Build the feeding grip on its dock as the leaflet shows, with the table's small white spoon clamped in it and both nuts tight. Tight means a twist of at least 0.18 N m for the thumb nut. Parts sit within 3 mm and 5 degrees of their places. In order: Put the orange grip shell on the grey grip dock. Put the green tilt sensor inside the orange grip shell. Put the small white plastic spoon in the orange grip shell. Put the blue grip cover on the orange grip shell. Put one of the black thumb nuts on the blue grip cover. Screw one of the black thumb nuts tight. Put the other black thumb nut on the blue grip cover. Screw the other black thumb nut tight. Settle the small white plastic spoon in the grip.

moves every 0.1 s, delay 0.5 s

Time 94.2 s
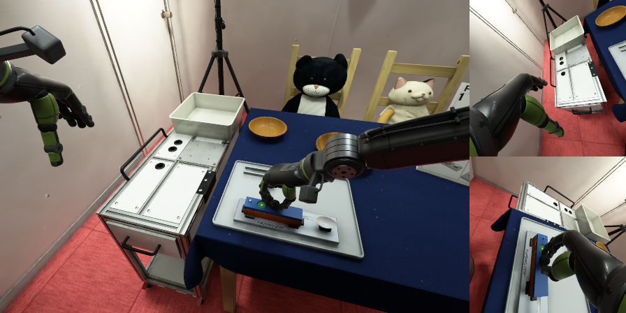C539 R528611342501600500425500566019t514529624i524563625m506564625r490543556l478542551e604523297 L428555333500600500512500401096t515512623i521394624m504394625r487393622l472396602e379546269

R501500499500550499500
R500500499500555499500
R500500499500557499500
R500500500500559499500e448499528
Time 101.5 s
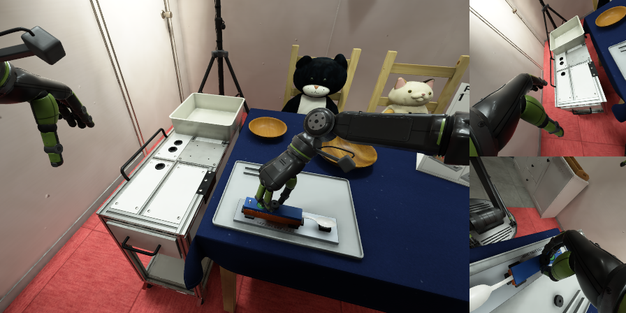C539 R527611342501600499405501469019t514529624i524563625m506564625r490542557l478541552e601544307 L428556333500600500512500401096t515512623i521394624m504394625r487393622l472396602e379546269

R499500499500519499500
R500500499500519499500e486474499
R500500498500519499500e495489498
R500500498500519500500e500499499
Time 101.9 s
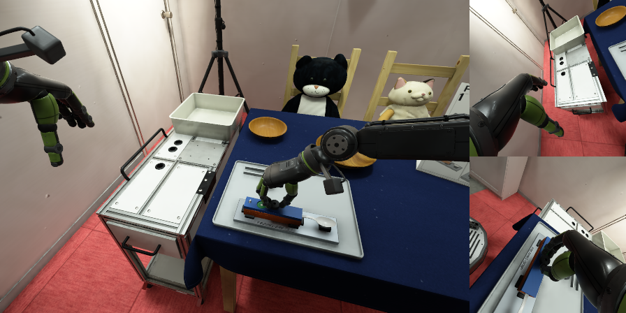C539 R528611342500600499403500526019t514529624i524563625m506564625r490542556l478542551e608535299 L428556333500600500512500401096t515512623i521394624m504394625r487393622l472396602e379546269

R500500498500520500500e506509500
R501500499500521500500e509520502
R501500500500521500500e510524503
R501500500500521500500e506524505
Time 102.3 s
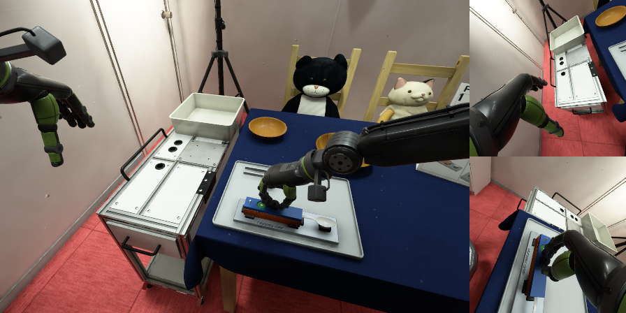C539 R528611342501600500415501552019t514529624i524562625m506563625r490542556l478542551e604523298 L428556333500600500512500401096t515512623i521394624m504394625r487393622l472396602e379547269

R501500499500529499500e502526510
R501500499500542499500t503510497r500501499
R501500499500552499500
R501500499500556500500e457498530
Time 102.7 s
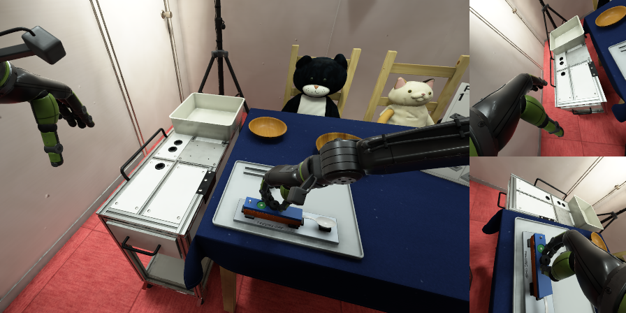C539 R527611342500600500433500574019t514529624i523562625m506563625r490542556l478542551e606526297 L428556333500600500512500401096t515512623i521394624m504394625r487393622l472396602e379546269

R500500499500557499500
R500500499500558499500e446501528
R500500499499559499500e448499522
R501500499499558499500
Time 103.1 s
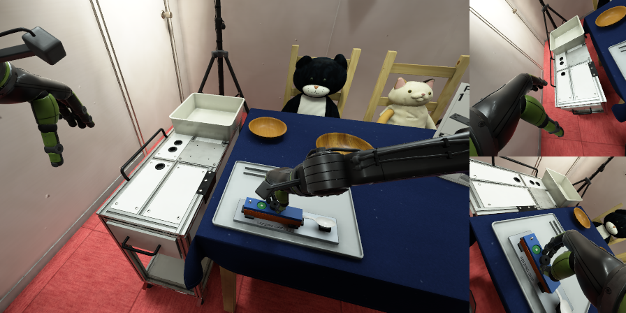C539 R527611342500600500478500598019t514529624i524562625m506563625r490542556l478542551e605536302 L428556333500600500512500401096t515512623i521394624m504394625r487393622l472396602e378547269

R500499498499547499500
R500499498499525499500e482505506
hold
hold
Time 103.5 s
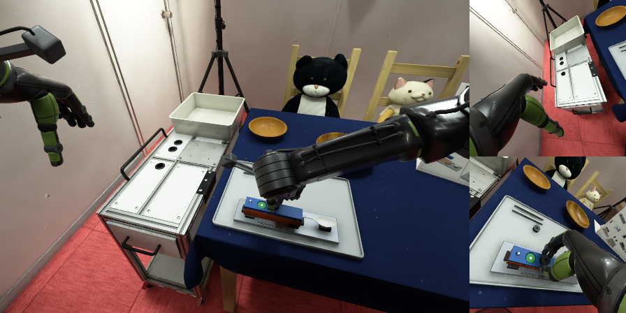C539 R527611342500600502558499581019t515529624i524562625m506563625r490543556l478542551e586535314 L428556333500600500512500401096t515512623i521394624m504394625r487393622l472396602e379547269

hold
R501499499500499500500t501505499i499497499m500498499
R501499499500496500500t500501500i500499500m500499500
R501499499500487500500t500498500i500502500m500502500
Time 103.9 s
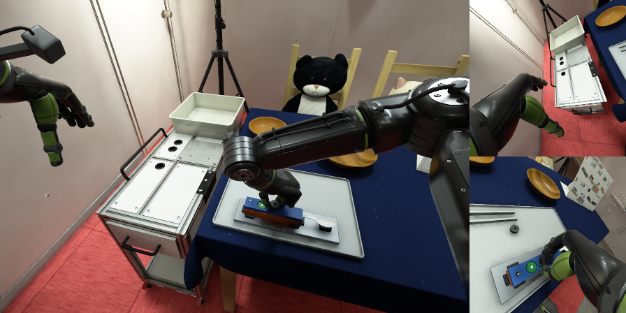C539 R527611342501600502592498540019t515529624i524563625m506563625r490543556l478542551e573537318 L428556333500600500512500401096t515512623i521394624m504394625r487393622l472396602e379546269

R502499499500477501500t500496500i500504500m500504500
R502499499500463501500m500504500e524491490
R501498499500452500500m500503500
R501498499500446500500i500503500m500503500r500498504l501498502
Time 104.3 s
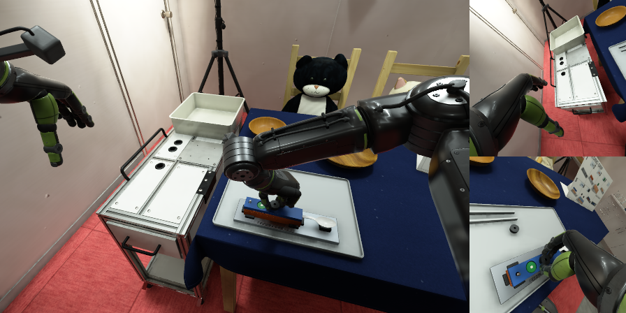C539 R527611342502600502591498541019t515529624i523563625m506564625r490543556l478542551e573537318 L428556333500600500512500401096t515512623i521394624m504394625r487393622l472396602e379546269

R501499499500445501500r500499504l500499503e549499476
R502499499500446501500t500499501r500498507l501498506
R501499499500447501500i500501500e546505470
R501499500500451501500m501500500r500500504l500500503
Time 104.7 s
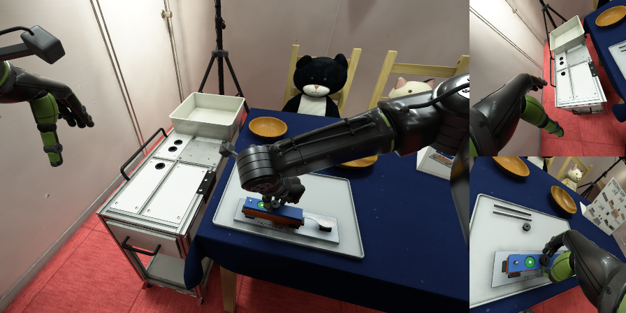C539 R527610342501600501558498581027t515525624i523567625m506568625r490543556l478542551e583533314 L428555333500600500512500401096t515512623i521394624m504394625r487393622l472396602e379546269

R501499500500456501500r500500502l500500502e521495479
R500499500500461501500r500500502l500500502
R500498500500468501500
R501498500500473501500r500500502
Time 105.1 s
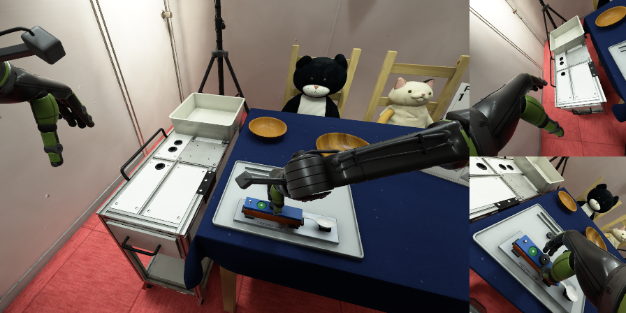C539 R527611342501600500491500600030t515524624i524569625m506570625r490541561l478540556e598534307 L428556333500600500512500401096t515512623i521394624m504394625r487393622l472396602e379546269

R501498501501474501500e504505498
R501499501501473500500e509522500
R501499500500471500500e510533502
R502499500500469500500e504536506
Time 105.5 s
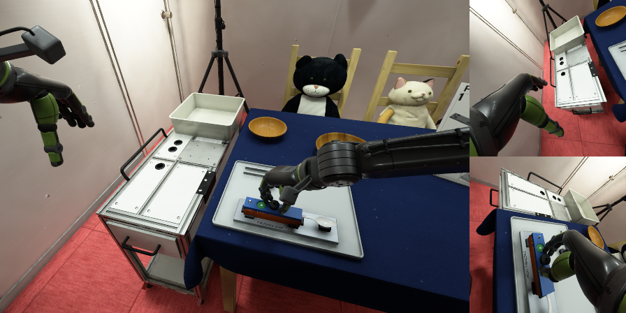C539 R527611341501600500433501574031t515524625i524570625m507570625r490541565l478540559e608533298 L428556333500600500512500401096t515512623i521394624m504394625r487393622l472396602e379546269

R501499500500467500500e500535508
R501499499500461500500e491533514
R500499499500452500500
R500499500500446501500
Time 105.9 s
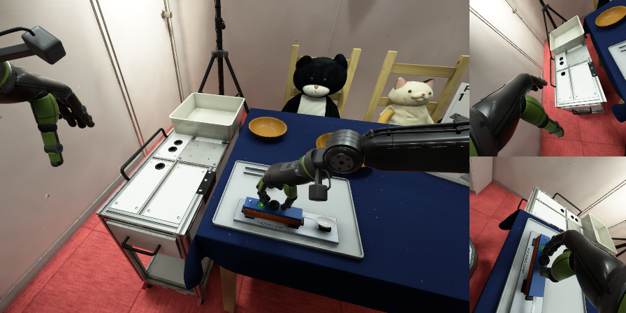C539 R528611342501600500410501543031t515524625i524570625m507570625r490541566l478540559e611536297 L428556333500600500512500401096t515512623i521394624m504394625r487393622l472396602e379546269

R499499500500445501500
R499499500501445500500e457504528
R499499499501444499500e454498526
R500499499501444499500e453493523 Le500500500
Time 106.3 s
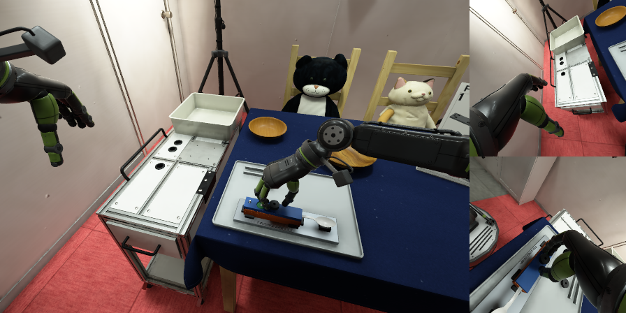C539 R528611342501600499401501490031t515524625i524570625m507570625r490541566l478540559e610551301 L428556333500600500512500401096t515512623i521394624m504394625r487393622l472396602e378547269

R500500500501445499500
R500500500501445499500e458488514
R500499499501445498500e461478510
R500498500501445498500e468475505
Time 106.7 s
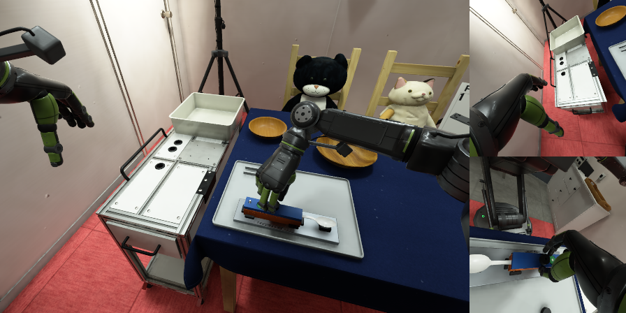C539 R527611342500600500440500420031t515524625i524570625m507570625r490541566l478540559e595556312 L428556333500600500512500401096t515512623i521394624m504394625r487393622l472396602e379546269

R500499500501446499500e475476502
R501499499500461499500e484481500
R501499499500483499500
hold
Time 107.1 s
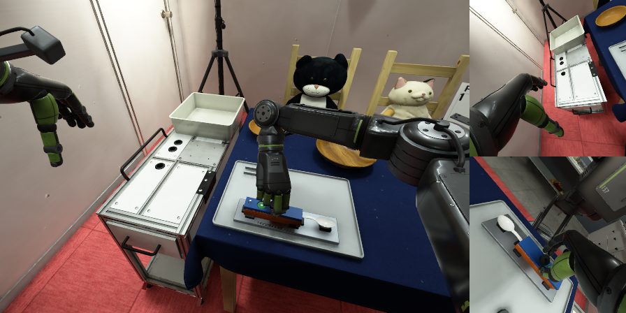C539 R527611342500600500517500402031t515524625i524570625m507570625r490541566l478540559e578553319 L428556333500600500512500401096t515512623i521394624m504394625r487393622l472396602e379546268

hold
Rt500504500i500498500m500498500
Rt500506500i500495500m500495500
Rt500506500
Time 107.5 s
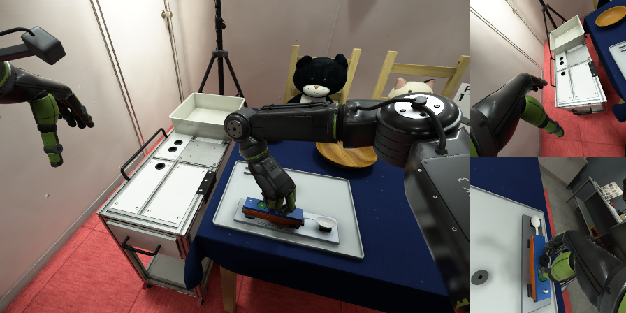C539 R527610342502600500574499432031t515524625i524570625m507570625r490541566l478540559e567543321 L428556333500600500512500401096t515512623i521394624m504394625r487393622l472396602e379546269

Rt500506500i500495500m500495500
Rt500501499m500498500
Rt500505498i500498499r500500499
Rt501510497i499496498m499497498r500500497l501500498
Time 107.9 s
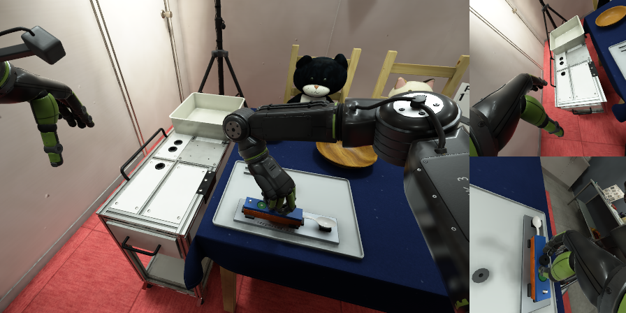C539 R527610342502600501574499433028t515526625i524569625m507569625r490541566l478540559e566543321 L428556333500600500512500401096t515512623i521394624m504394625r487393622l472396602e379546269

Rt501513497m499496498
R501499500500501501500i499495499r500500497l501500497
R502500500500517501500t501511497m500495498r500500497
R502501499501539500500l500500498e510505499
R502501499500552500500r500500497l500500498
R501500500500556500500l500500498e527506494
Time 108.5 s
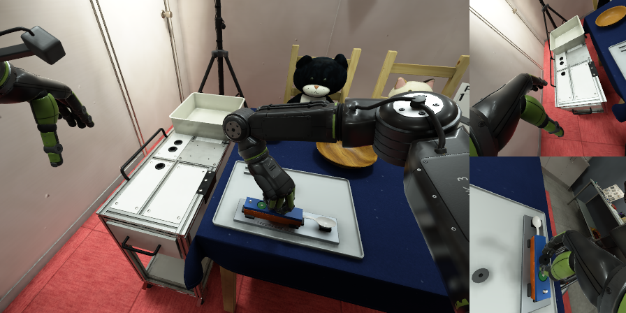C539 R527611342502600501574499433020t515529624i524565625m506565625r490541565l479540558e566543321 L428556333500600500512500401096t515512623i521394624m504394625r487393622l472396602e379546269

R502500500500557501500
R502500499500557501500r500501497l500501498e540501488
R501500499500557500500
R501500499500557500500e545497479
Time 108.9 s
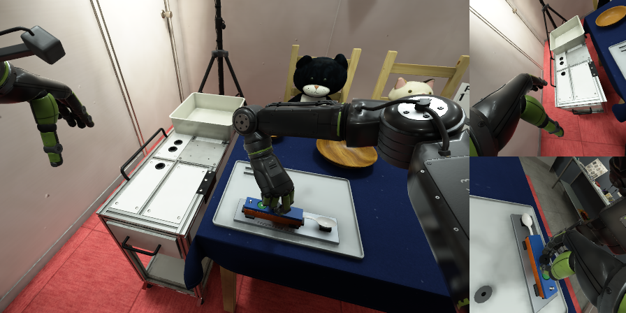C539 R527611342502600501544500410020t514530624i523564625m506565625r490540561l479540556e569544321 L428556333500600500512500401096t515512623i521394624m504394625r487393622l472396602e379546269

R501500499500557501500t503510498r500501498l500501498
R501500499501557501500e543490471
R501500499501555500500
R500500499500552500500t503510497r499501499e527482474
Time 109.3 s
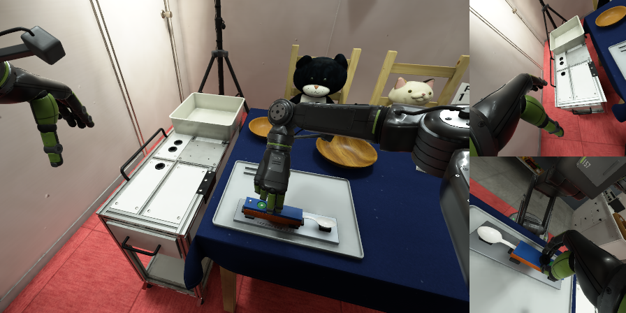C539 R527611342502600500452501412019t514530624i524564625m506565625r490541558l479541553e587546315 L428556333500600500512500401096t515512623i521394624m504394625r487393622l472396602e379547269

R500500499500544501500
R499500498500532501500e506478487
R499500498500523501500
R499500499500519500500
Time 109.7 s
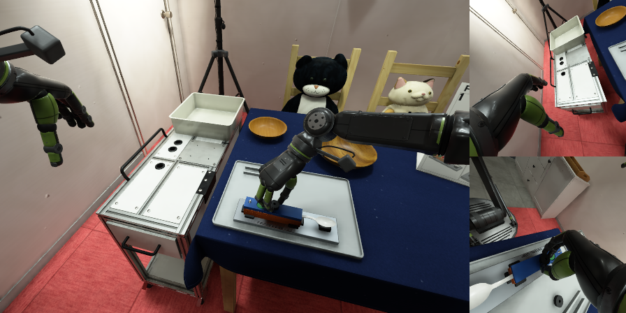C539 R528611342502600500405501468019t514530624i524564625m506565625r490542556l478541551e601543307 L428555333500600500512500401096t515512623i521394624m504394625r487393622l472396602e378546269

R499500499500519499500
R499500498500519499500e485472499
R499500498500519500500e491483499
R500500498500519500500e499496499
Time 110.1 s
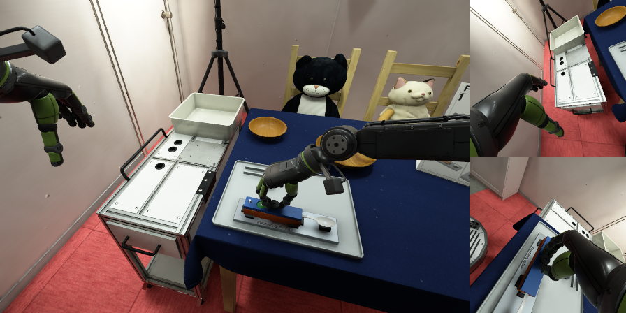C539 R528611342500600500403500525019t515530624i524564625m506564624r490542556l478542551e608535299 L428555333500600500512500401096t515512623i521394624m504394625r487393622l472396602e378546269

R500500499500519500500e505508500
R500500499500520499500e509518502
R500500500500520499500e510523503
R501500500501520499500e508524504
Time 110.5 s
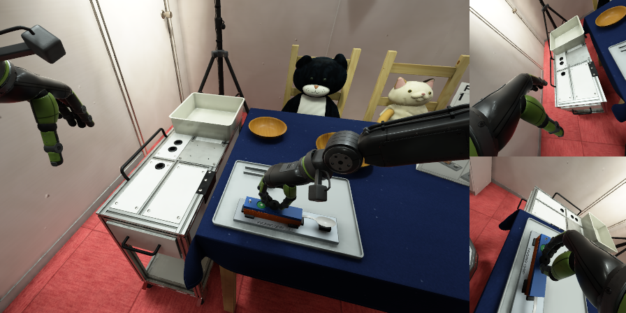C539 R528611342500600500416500555019t514530624i523563625m506564624r490542556l478542551e604523297 L428556333500600500512500401096t515512623i521394624m504394625r487393622l472396602e379546269

R501500500500528499500e503529509
R501500500500542499500e493528518
R501500500500551499500
R500500500501556499500
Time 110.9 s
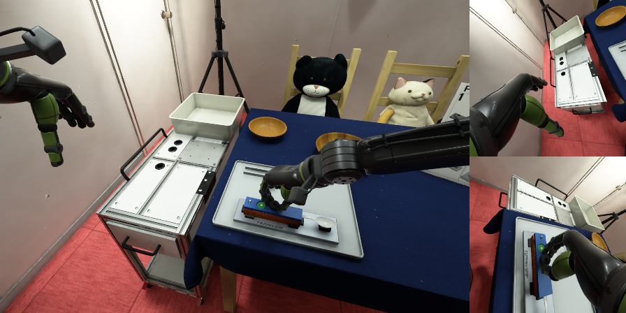C539 R527611342500600500432500574019t514530624i523563625m506564624r490542556l478542551e606526297 L428556333500600500512500401096t515512623i521394624m504394625r487393622l472396602e379547269

R500500500501557499500e451499532
R500500500500558499500e448495528
R501500500499558499500
R501500499499558498500e454502518
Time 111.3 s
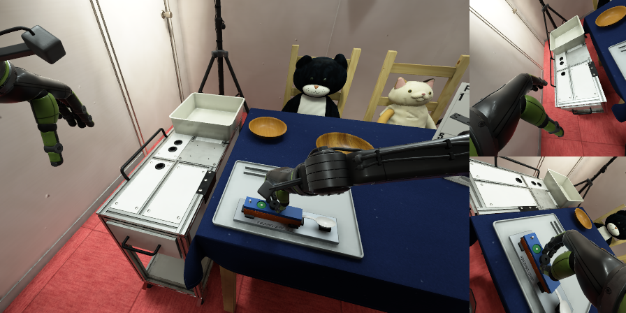C539 R527611342500600500485500599019t515530624i524564625m506564624r490542556l478542551e603538304 L428555333500600500512500401096t515512623i521394624m504394625r487393622l472396602e378546269

R501500499499547498500e462495511
R501499499500525499500i499495498m500497499r500501500
hold
hold
